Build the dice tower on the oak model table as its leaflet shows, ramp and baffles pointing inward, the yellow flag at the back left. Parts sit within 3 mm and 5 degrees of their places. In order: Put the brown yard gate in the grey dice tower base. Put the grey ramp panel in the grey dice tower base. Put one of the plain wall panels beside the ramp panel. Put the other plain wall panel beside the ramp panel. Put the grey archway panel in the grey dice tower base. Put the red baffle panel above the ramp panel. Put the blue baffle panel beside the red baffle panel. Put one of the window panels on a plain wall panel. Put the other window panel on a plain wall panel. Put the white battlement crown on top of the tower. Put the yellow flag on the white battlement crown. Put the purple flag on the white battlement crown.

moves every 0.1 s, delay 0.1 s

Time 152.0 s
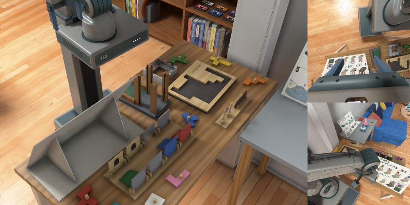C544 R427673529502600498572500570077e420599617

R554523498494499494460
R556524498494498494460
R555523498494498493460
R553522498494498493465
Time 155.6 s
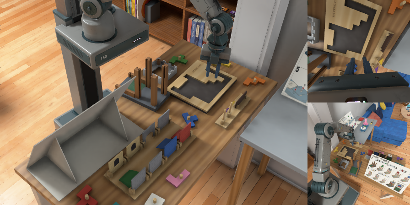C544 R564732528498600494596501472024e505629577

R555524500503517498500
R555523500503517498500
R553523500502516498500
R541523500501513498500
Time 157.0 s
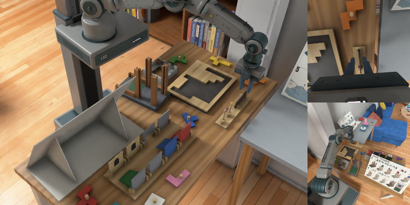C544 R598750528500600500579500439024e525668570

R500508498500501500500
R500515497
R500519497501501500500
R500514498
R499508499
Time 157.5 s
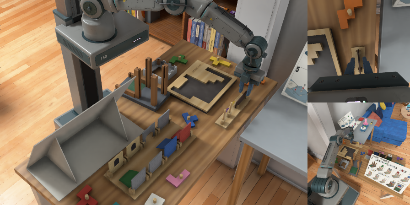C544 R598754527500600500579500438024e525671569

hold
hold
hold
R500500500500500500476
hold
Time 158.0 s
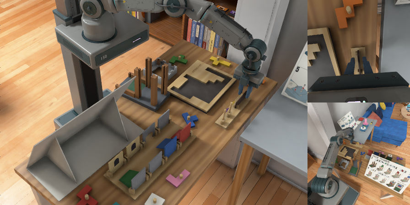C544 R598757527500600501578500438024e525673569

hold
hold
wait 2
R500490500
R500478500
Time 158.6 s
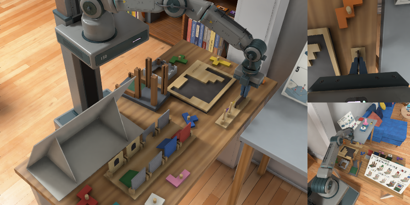C544 R598756527500600501578500438004e525673569

R498462501500499500500
R494452502500497500500
R486446505500494500500
R477447508500491500500
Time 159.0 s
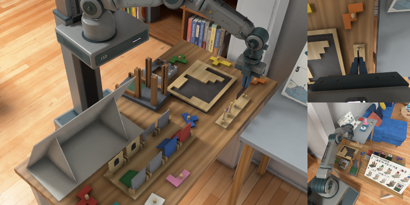C544 R597741527500600500580500440004e523664570

R466455511500487500500
R458464514500483501500
R451475518500479501500
R447484519500477501500
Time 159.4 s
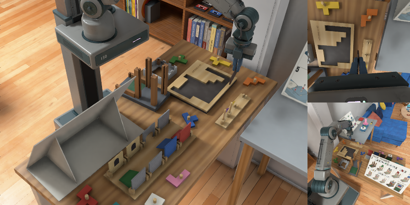C544 R583724532500600500590500457004e514641576

R444492519500476501500
R443495517500475501500
R443497517500473501500
R443496516500472501500
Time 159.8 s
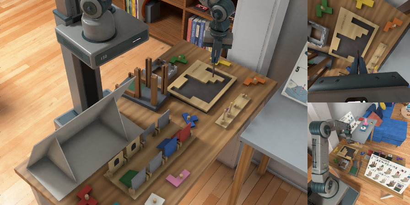C544 R561721539500600500599500490004e498621581

R443496514500470501500
R444496511501469501500
R445497509501468501500
R447496508500468500500
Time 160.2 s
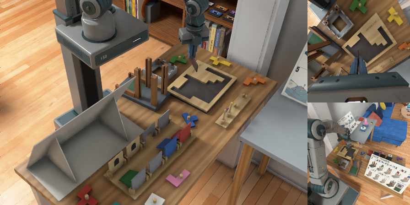C544 R538719545500600500595500531004e481609584

R449496507500468500500
R451496505500468501500
R453497504500468501500
R454496504500468501500
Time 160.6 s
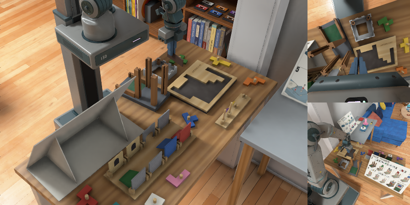C544 R518718547500600500572500569004e466602587

R455496503500468500500
R456496501500468500500
R458496500500468500500
R459496500500468501500
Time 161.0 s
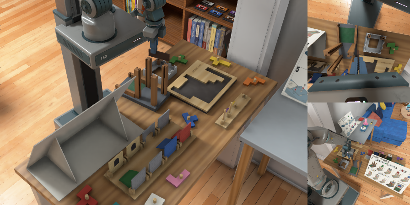C544 R500716548501600500535500594004e454599592

R461496498500468501500
R463496496500468500500
R465496494500468499500
R467496493499468499500
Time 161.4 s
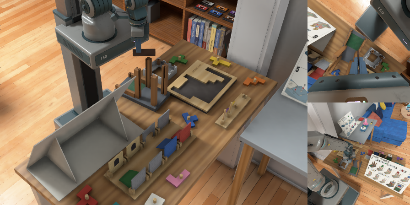C544 R485715547501600501492499600004e445597597

R472497490500468500500
R476497486500468500500
R480502482501468499500
R483510481501468499500
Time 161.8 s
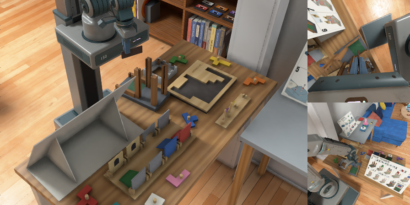C544 R474714543502600502450500586004e441597600

R487528482501472499500
R489545485500477499500
R492556490500484500500
R495556494500490500500
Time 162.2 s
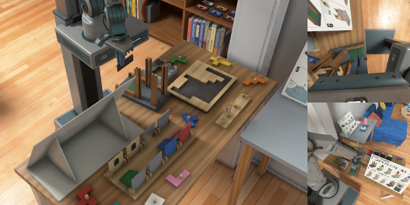C544 R469726536503600504422499563004e448598588

R498547497
R499535499
R499519500499500500500
hold
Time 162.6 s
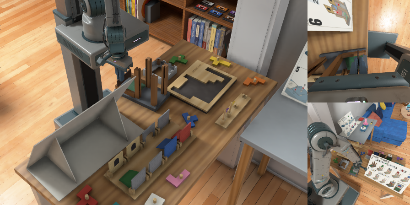C544 R468744535503600505419499558004e457605570

hold
hold
hold
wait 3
B496500505
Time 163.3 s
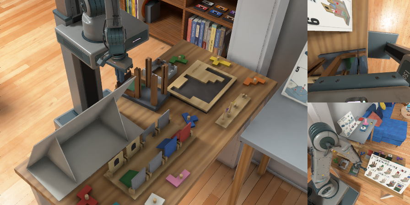C544 R468744535502600504419499558004e458606568

B487500516
B478499527
B477500525
B486500510
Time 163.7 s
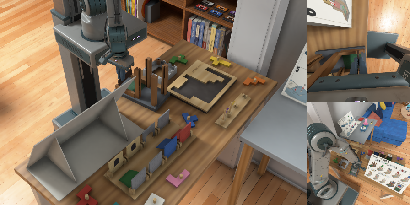C544 R469744540502600505416499554004e457606573

hold
hold
hold
hold
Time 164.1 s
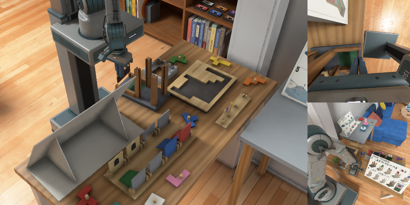C544 R467744543502600505415499553004e455606576

R500500500
hold
hold
hold
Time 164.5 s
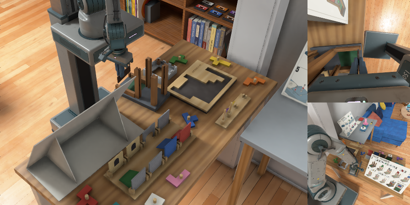C544 R468744543502600505415499553004e455606576

hold
hold
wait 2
R500503500501501499500
R500506500502501499500
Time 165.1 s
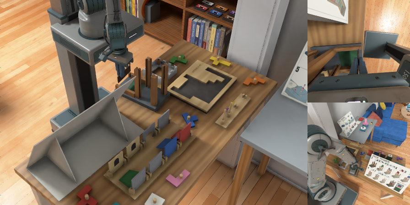C544 R468744543502600505415499553004e455606576

R500507500502501499500
R500506500
R500505500
R500505500
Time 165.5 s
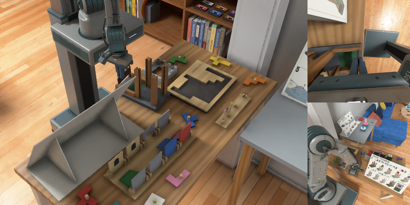C544 R468747544503600507416499554004e455607573

R499504499
R499504499
R500505499498500501500
R500506500497500502500
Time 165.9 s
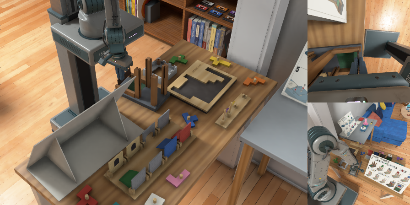C544 R468749543504600507416499554004e456608571

R500504500497500502500
hold
hold
R500503500498500501500
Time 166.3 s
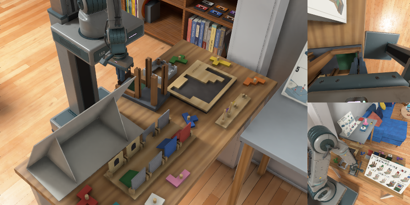C544 R468750543502600504416499554004e458609570

R500507501497500502500
R500509501497500502500
R500509500
R500506500
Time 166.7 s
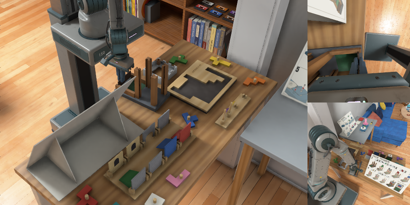C544 R468752544500600501416499554004e460610570

hold
hold
R500502500500500500520
hold
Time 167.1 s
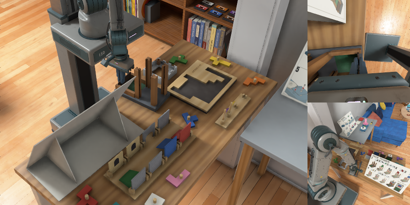C544 R468753544500600500416500554004e461611569

hold
hold
hold
hold
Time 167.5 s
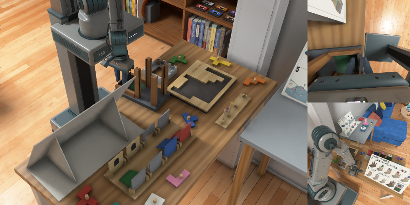C544 R468754544500600500416500554024e461611568

R500492500
R500482500
R502468498
R503459496
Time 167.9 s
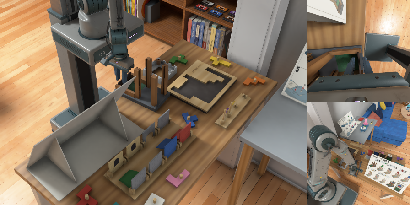C544 R468751544500600500416500554024e460609572

R504461493
R503470493
R502484495
hold
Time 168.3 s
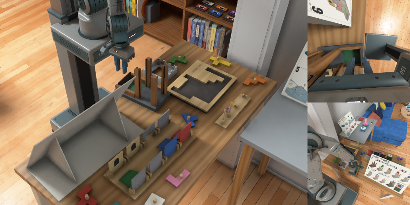C544 R469736541500600500416500554024e454602585

R500500500
hold
hold
B499500497
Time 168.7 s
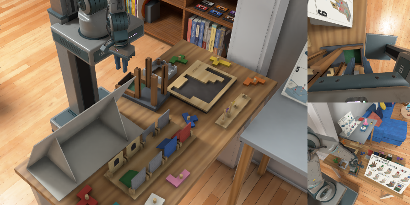C544 R469735541499600500416499554024e453602586

B496500489
B491500476
R499500500 B485501461
B480501449
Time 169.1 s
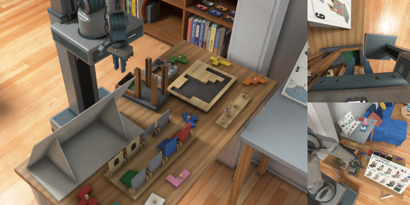C544 R466735541499600500417499556024e451602586

B477501440
R499499500 B474502433
B471502424
B468502419
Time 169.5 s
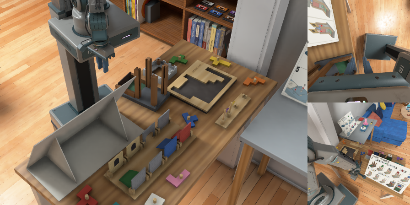C544 R447735541499600500427499568024e439602588

R499500500 B467502418
R500500500500501500500 B467503416
B468503417
B469502422
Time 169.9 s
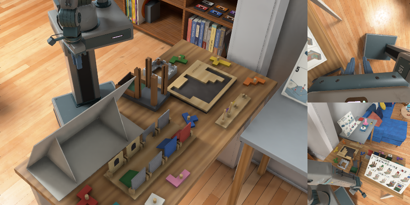C544 R419735548500600500445499583024e423602595

B472502430
B475502436
B478501444
B482501456
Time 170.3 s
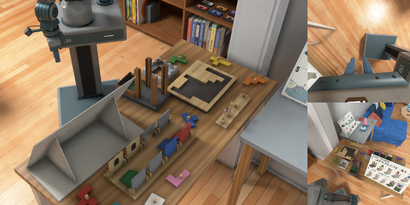C544 R397735559500600500464499593024e410602604

R501500500 B487501469
R501500500500499500500 B493501480
R501501499 B500500493
B513500499
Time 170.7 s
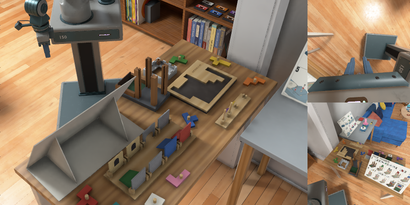C544 R387735566500600500473500596024e405602610

R501500499 B530500501
B546500499
B555500497
B556500497
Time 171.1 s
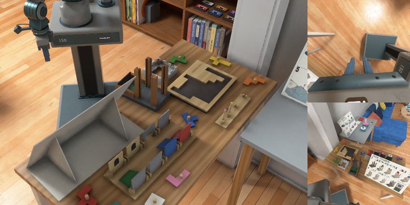C544 R389735556500600500472500596024e406602600

B549500498
B536500499
B519500500
B509500507
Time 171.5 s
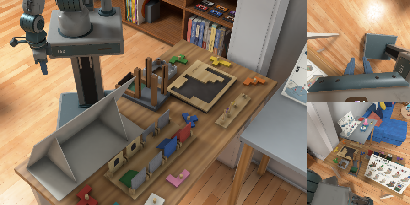C544 R390735536500600501472499596024e408602580

B511500522
B522501543
R502501498 B533502559
R502501498 B540503568
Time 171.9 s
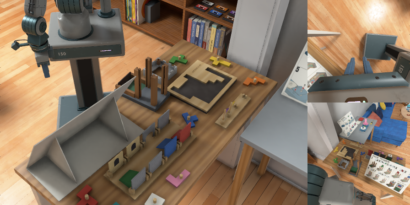C544 R395735530500600500468500595024e411602575

B543503571
B542503570
B537502562
B530502550
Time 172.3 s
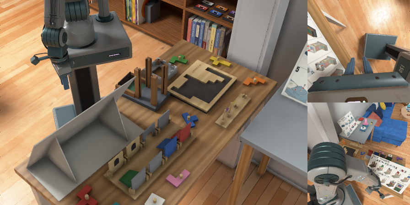C544 R418735513500600500450499586024e424602560

B521501534
B510500517
R499500501
R498499501
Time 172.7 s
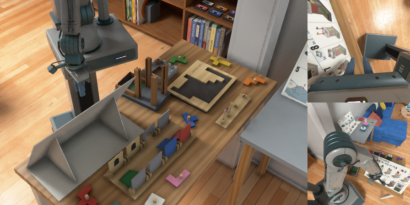C544 R432735505499600501441499580024e433602553

hold
R500500499
hold
hold
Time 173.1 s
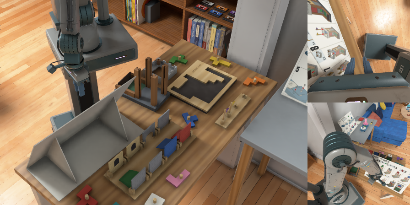C544 R431735506500600500441499581024e432602553

R500485500 B500500500
R501470499
R502454498
R504448496
